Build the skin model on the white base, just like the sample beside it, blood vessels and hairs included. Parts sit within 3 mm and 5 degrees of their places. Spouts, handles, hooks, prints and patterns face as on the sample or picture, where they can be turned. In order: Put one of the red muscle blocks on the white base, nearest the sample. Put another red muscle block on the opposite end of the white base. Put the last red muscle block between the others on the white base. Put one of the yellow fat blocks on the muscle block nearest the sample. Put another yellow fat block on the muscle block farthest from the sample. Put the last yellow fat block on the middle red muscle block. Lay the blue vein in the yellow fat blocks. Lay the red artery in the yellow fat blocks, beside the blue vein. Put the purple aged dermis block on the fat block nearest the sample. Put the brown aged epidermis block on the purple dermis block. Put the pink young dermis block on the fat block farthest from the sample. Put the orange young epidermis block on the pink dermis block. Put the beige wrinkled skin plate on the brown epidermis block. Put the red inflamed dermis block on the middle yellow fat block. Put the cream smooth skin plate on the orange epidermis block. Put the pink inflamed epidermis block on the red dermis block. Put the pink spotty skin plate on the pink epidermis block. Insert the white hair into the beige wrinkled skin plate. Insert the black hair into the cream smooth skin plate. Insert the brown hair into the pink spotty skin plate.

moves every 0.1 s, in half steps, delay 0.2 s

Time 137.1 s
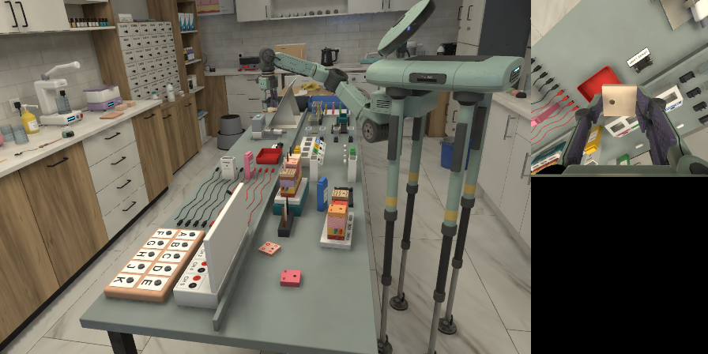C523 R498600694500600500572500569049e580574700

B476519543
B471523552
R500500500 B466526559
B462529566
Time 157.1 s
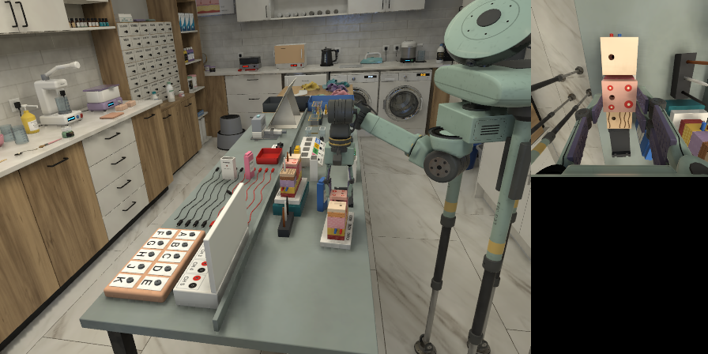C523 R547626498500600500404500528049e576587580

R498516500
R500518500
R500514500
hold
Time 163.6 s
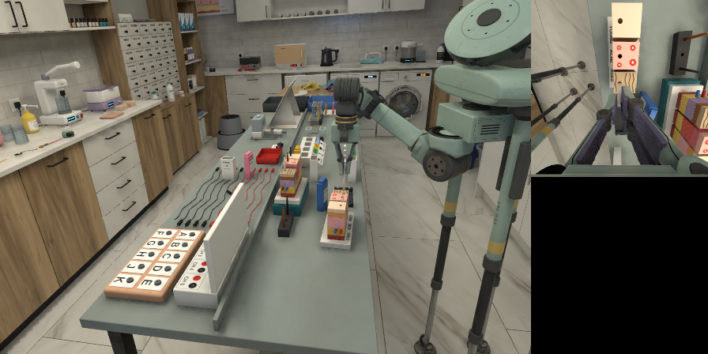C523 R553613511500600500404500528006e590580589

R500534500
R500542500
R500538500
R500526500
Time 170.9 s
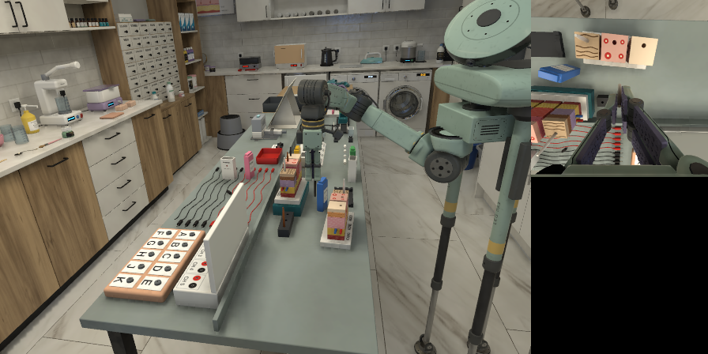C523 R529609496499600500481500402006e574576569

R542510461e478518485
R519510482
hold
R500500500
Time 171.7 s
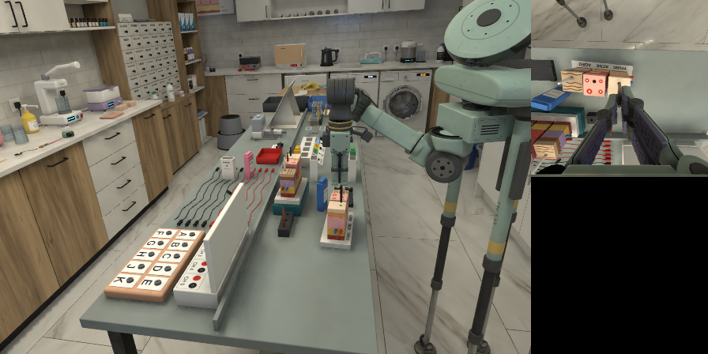C523 R544609483500600499481499402006e571575564

R498526500
R498536500
R500550500
R500552500
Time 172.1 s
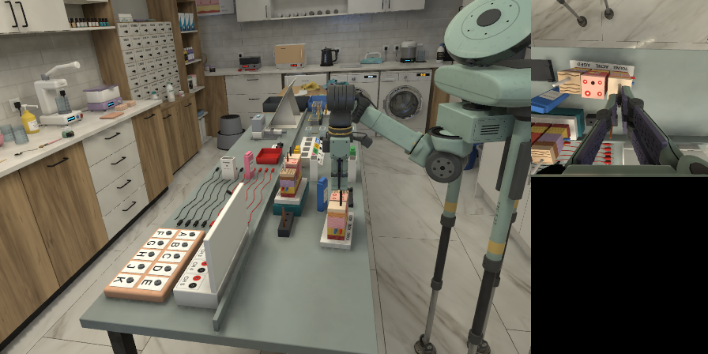C523 R543613483500600500481500402006e571577565

R500546500
R500532500
R500520500
hold
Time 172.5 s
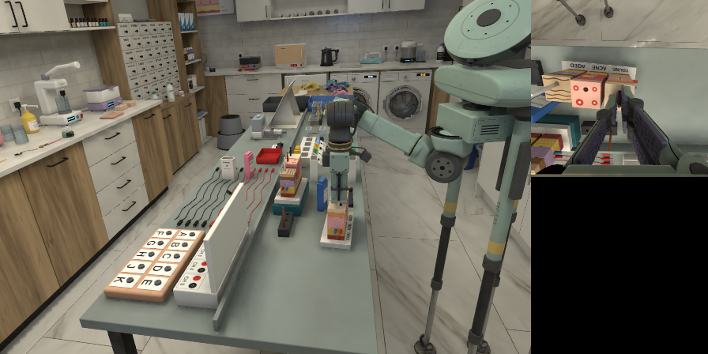C523 R544624483500600500481500402006e569581567

R500500500
hold
hold
R500500500500500500516
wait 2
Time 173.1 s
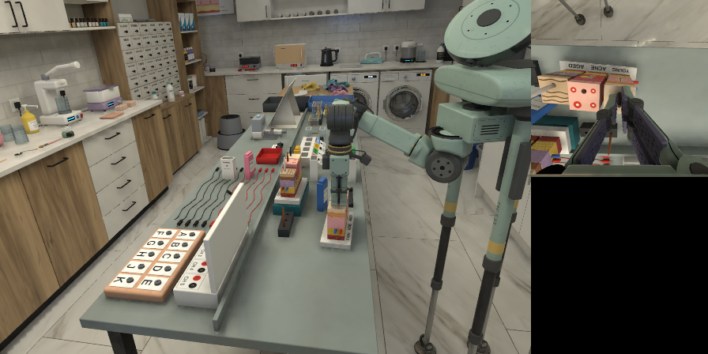C523 R543625483500600500481500402006e569583567

hold
hold
hold
R500482500
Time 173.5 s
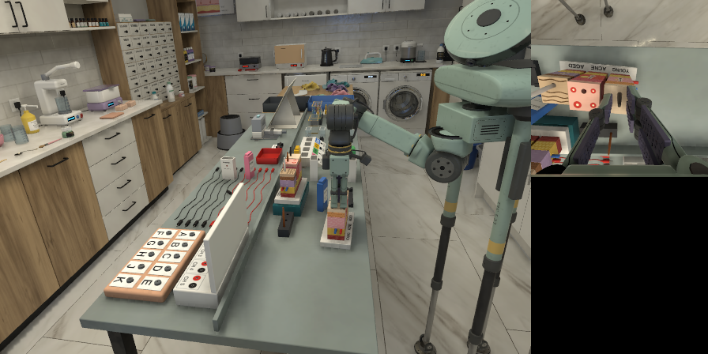C523 R543625483500600500481500402022e569583567

R498454502
R487430504
R472416510
R449442517
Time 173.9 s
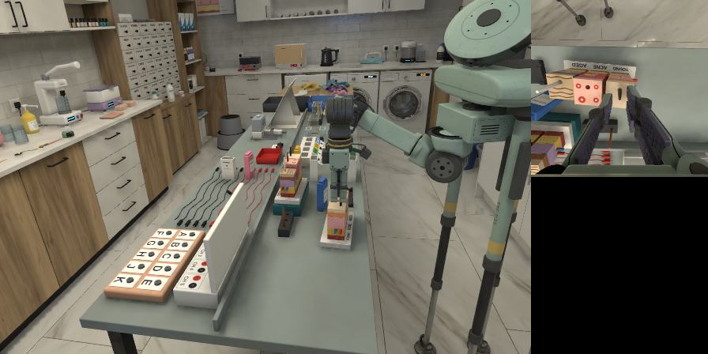C523 R543621483500600500481500402022e569581566

R423502528
R406548535
R400562537
R400562537
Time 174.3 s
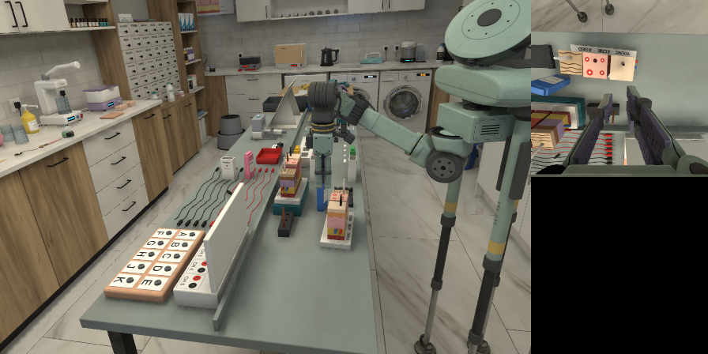C523 R530612487501600500481500402022e569579564

R404560535e483530494
R415556533
R432544525
R455528518
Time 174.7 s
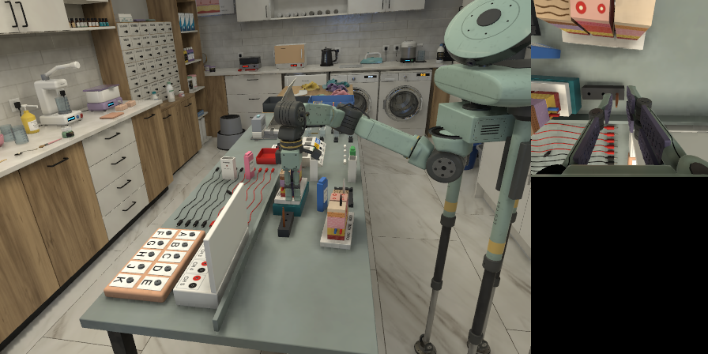C523 R511623494501600500481500402022e564587562

R481512507
hold
hold
hold
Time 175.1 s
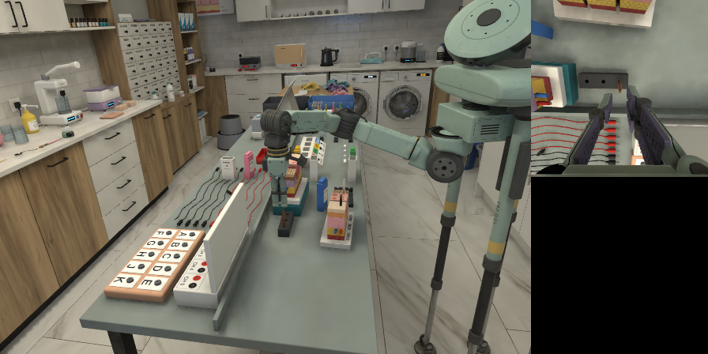C523 R501630498501600500481500402022e562590561

R498520500
R498540500500502502500
R500546500
R500538498
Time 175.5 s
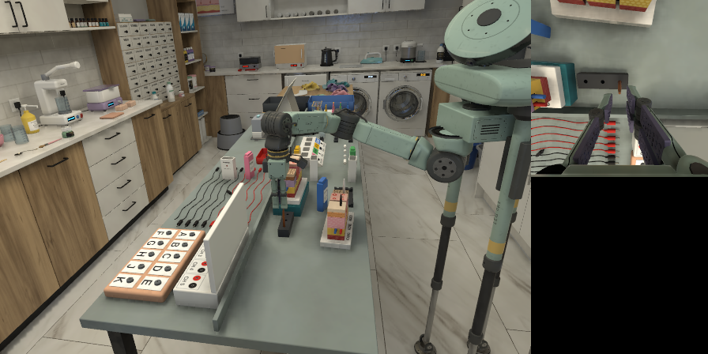C523 R501633498500600500481500402022e562591561

R500528500
R500522500
R500512500
hold
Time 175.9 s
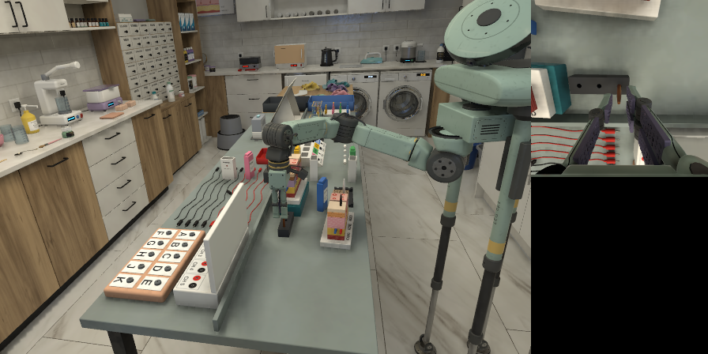C523 R501640498499600500480500402022e562595563

hold
hold
hold
R500500500500500500478
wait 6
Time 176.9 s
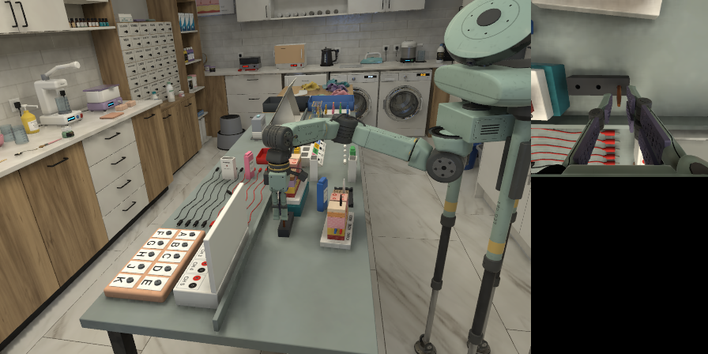C523 R501641498499600500480500402022e562596563

hold
hold
hold
hold
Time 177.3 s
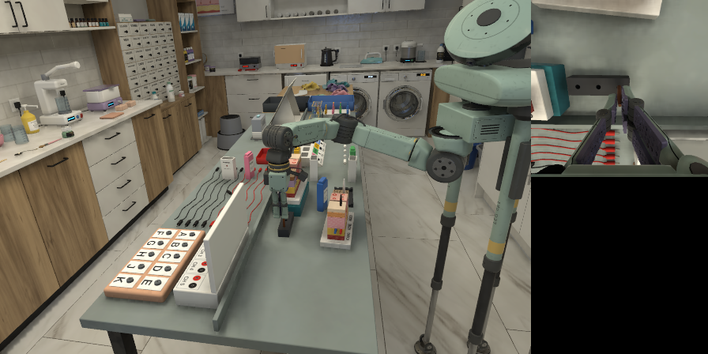C523 R501641498499600500480500402007e562596563

hold
R502484500
R502454500
R510424499
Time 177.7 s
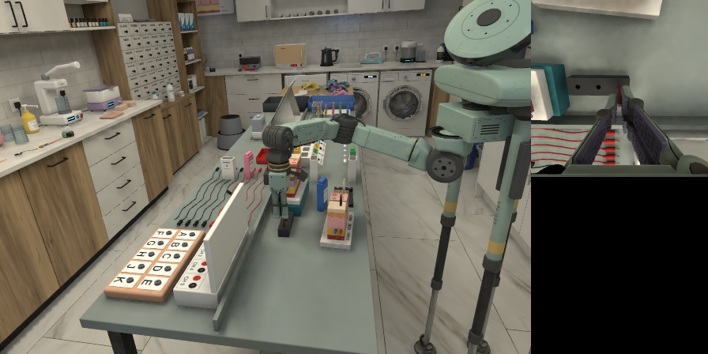C523 R501641498499600500480500402006e562596563

R526408500
R551410499
R579426497
R600438496
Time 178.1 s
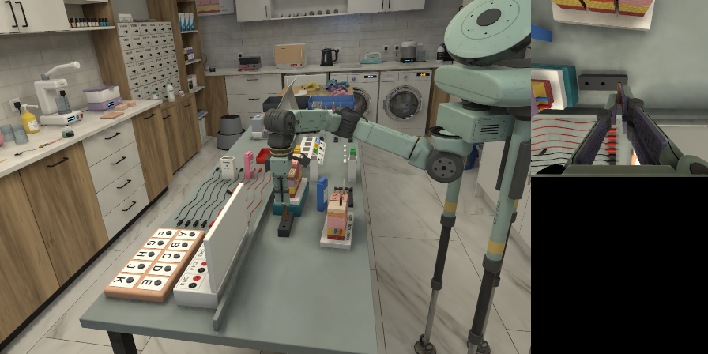C523 R504627498499600500480500402006e563588562

R607442497
R607450497
R610464495
R600484496
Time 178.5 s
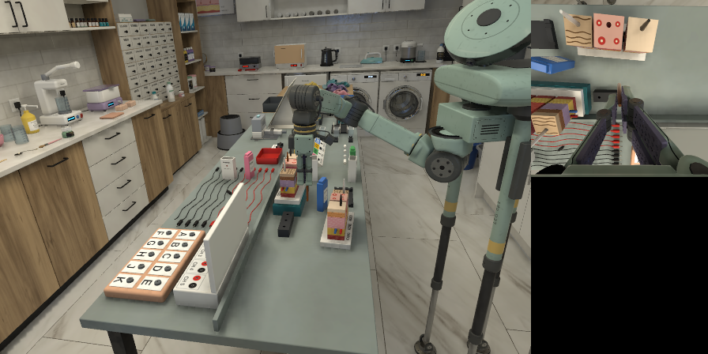C523 R523612497498600500480500402006e571580569

R579502497
R551512497
R522508499
hold
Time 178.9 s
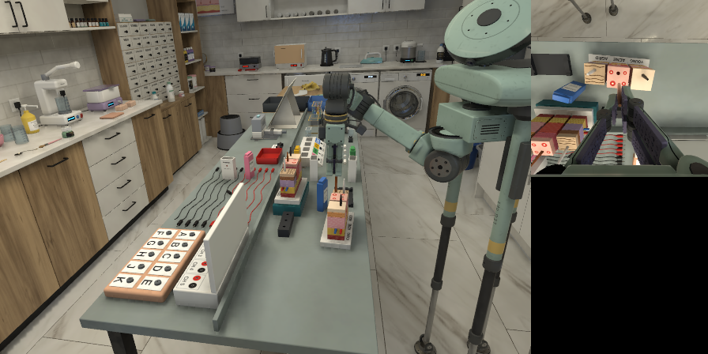C523 R544608497498600500480500402006e578577575

hold
hold
R500512498
R500522498500500498500
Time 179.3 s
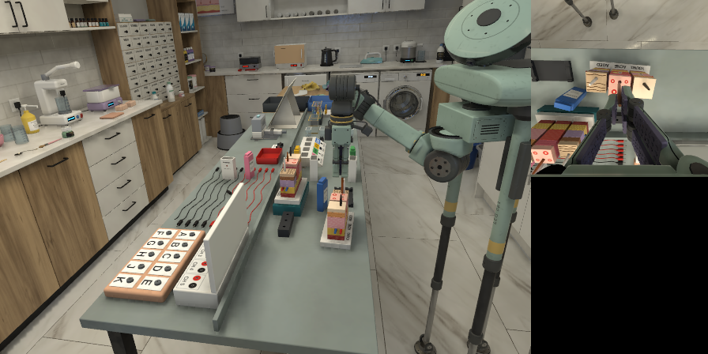C523 R547608497499600500480500402006e578577576

R500528498e501508506
R500530500
R502540500
R500552500
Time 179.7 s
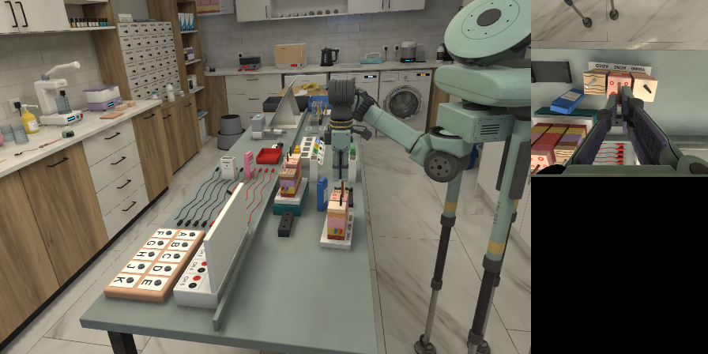C523 R547613496500600500480500402006e578579576

R500550500
R500538500
R500524500
R500514500
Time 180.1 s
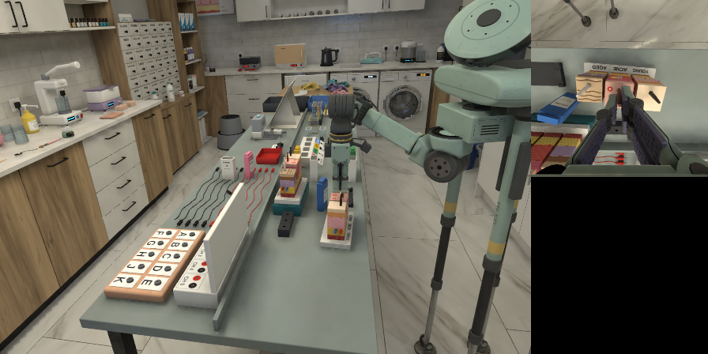C523 R547622496501600500480501402006e577583578

hold
R500502500
hold
hold
R500502500500500500534
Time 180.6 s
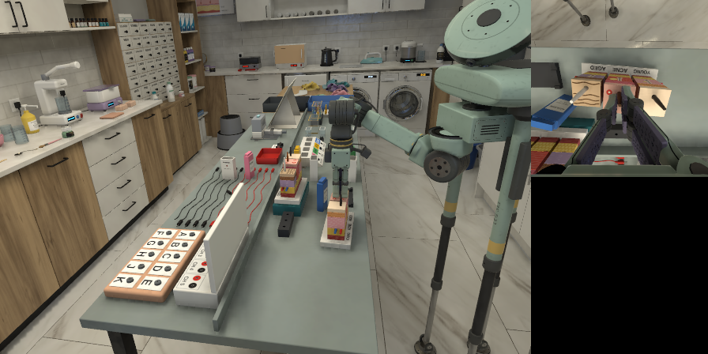C523 R547625496500600500480500402006e577584579

hold
hold
hold
hold
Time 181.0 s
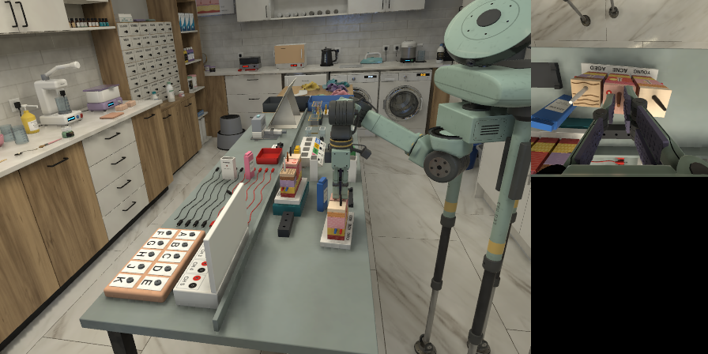C523 R547626496500600500480500402017e577585579

hold
hold
hold
R504484503
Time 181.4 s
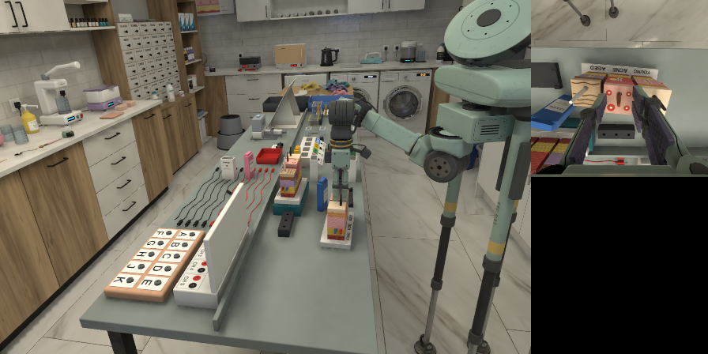C523 R547626496500600500480500402040e577585579

R510458503
R523432507
R543416512
R553422513
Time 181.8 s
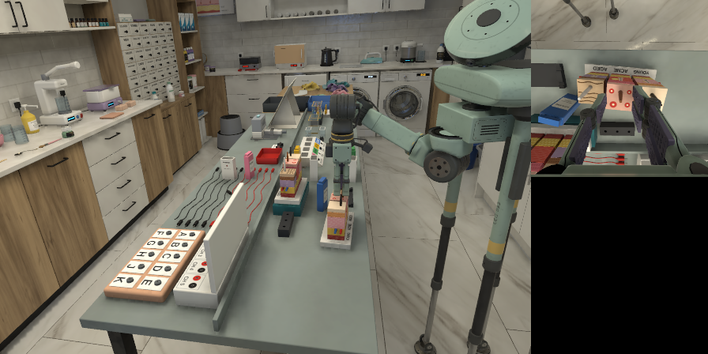C523 R549620497500600500480500402040e577583579

R553442513e533468511
R539468511
R518488504
R504500501
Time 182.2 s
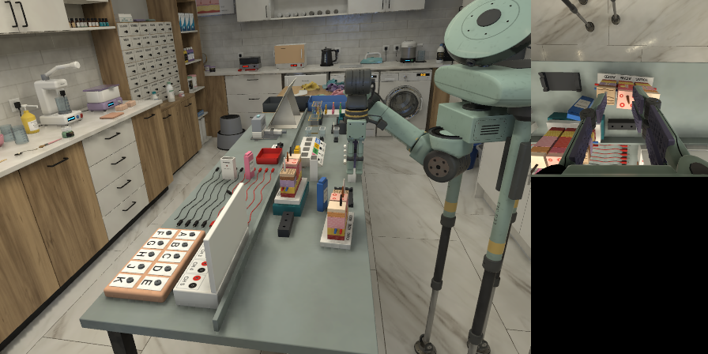C523 R559605500500600500480500402040e584576580

R500502500
hold
hold
hold
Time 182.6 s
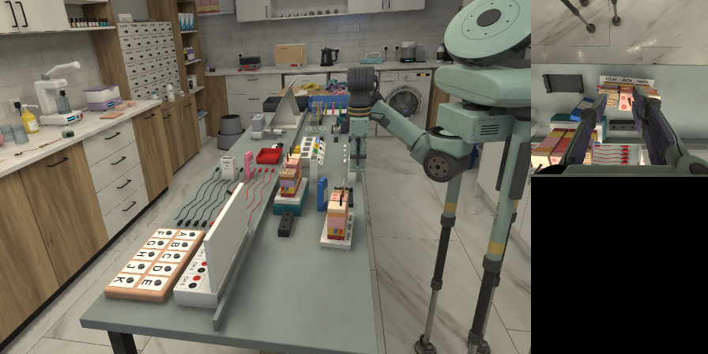C523 R560604500500600500480500402040e585575581

hold
hold
hold
hold
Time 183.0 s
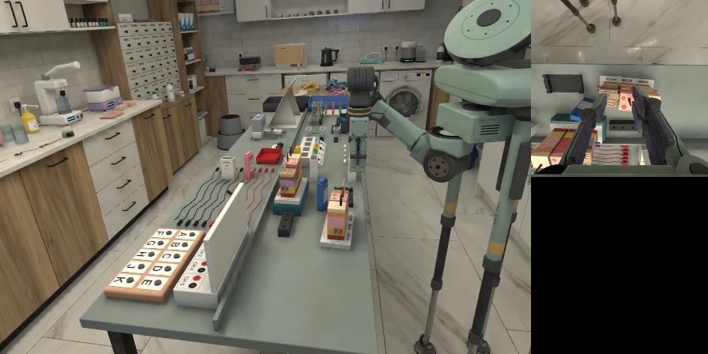C523 R560604500500600500480500402040e585575581

hold
hold
hold
hold
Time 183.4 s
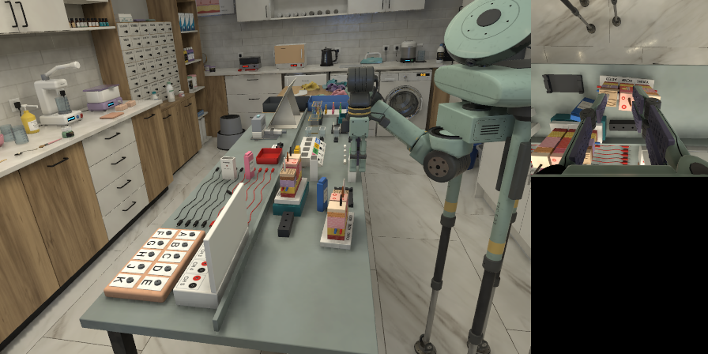C523 R560604500500600500480500402040e585575581

done
